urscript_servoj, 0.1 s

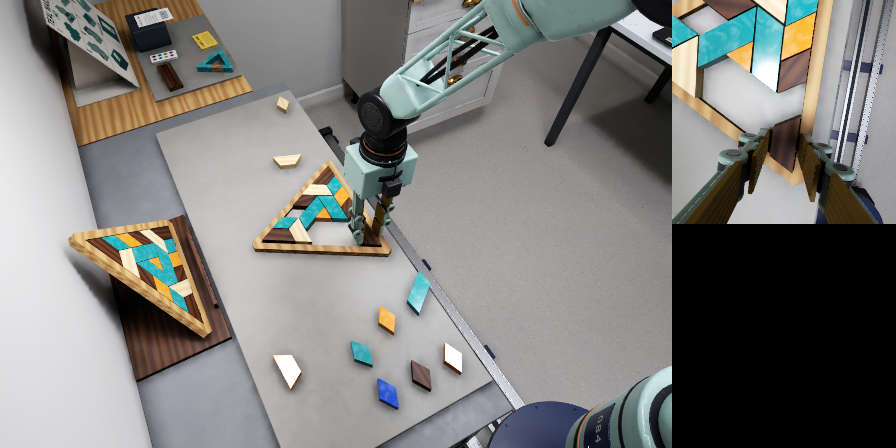R joints 23 35 109 9 36 16, 710 -249 59, 5 8 -100, -71 -70 -9, 40. Torso joints 72. Base. Camera 582 345 926, 19 -55 -81, -95 -31 -1
servoj([0.3937, 0.6032, 1.9087, 0.1575, 0.6234, 0.2733])
rq_move(198)
set_torso([0.072])
set_base([0.000, 0.000, 0.0000])

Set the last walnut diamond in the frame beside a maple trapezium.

servoj([0.3843, 0.5694, 1.9251, 0.1436, 0.6358, 0.2687])
rq_move(183)
